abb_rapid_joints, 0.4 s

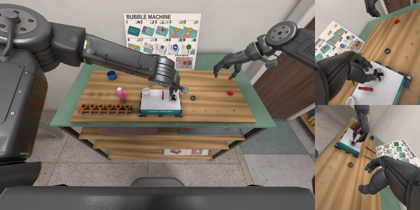R joints 96 63 -96 87 121 -65 -52, 539 -288 160, 0 0 -100, 36 93 0, 44, tips 12 11 104, 20 68 105, 6 68 106, -8 34 55, -18 33 50. L joints 106 14 -114 107 60 -54 81, 491 -68 112, 0 0 -100, -89 45 0, 18, tips 13 -25 106, 22 -56 108, 6 -56 107, -9 -34 54, -18 -33 48. Torso joints 683. Base. Head 0 54. Camera 127 -2 522, 58 0 -82, 0 -100 0
T_ROB_R: MoveAbsJ [96.1,63.3,-95.6,87.2,120.8,-64.6,-51.6], vmax, fine, tool0;
T_ROB_R: g_MoveTo 43.9;
T_ROB_R: Set_thumb [12.3,11.3,104.0];
T_ROB_R: Set_index [20.3,67.8,105.2];
T_ROB_R: Set_middle [5.8,68.0,105.6];
T_ROB_R: Set_ring [-8.1,33.6,55.0];
T_ROB_R: Set_little [-18.2,33.0,49.6];
T_ROB_L: MoveAbsJ [106.5,13.8,-113.7,106.7,60.4,-54.1,80.9], vmax, fine, tool0;
T_ROB_L: g_MoveTo 18.1;
T_ROB_L: Set_thumb [12.7,-24.9,106.0];
T_ROB_L: Set_index [21.9,-55.6,107.9];
T_ROB_L: Set_middle [5.8,-55.7,107.4];
T_ROB_L: Set_ring [-8.6,-34.3,53.5];
T_ROB_L: Set_little [-18.1,-32.9,48.2];
Set_torso [682.5];
Set_base [0.0,0.0,0.0];
Set_head [0.1,54.5];

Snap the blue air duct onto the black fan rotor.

T_ROB_R: MoveAbsJ [96.0,63.4,-95.6,87.2,120.8,-64.6,-51.6], vmax, fine, tool0;
T_ROB_R: g_MoveTo 43.7;
T_ROB_R: Set_thumb [12.2,11.4,104.0];
T_ROB_R: Set_index [19.9,67.4,105.5];
T_ROB_R: Set_ring [-8.1,33.8,54.4];
T_ROB_R: Set_little [-17.9,33.0,49.0];
T_ROB_L: MoveAbsJ [112.8,25.6,-113.5,105.7,72.0,-51.2,64.9], vmax, fine, tool0;
T_ROB_L: g_MoveTo 72.2;
T_ROB_L: Set_thumb [12.9,2.9,104.2];
T_ROB_L: Set_index [19.9,-82.0,105.7];
T_ROB_L: Set_middle [4.8,-81.7,105.4];
T_ROB_L: Set_ring [-8.6,-34.3,55.5];
T_ROB_L: Set_little [-18.1,-32.9,49.2];
Set_base [0.2,0.1,0.0];
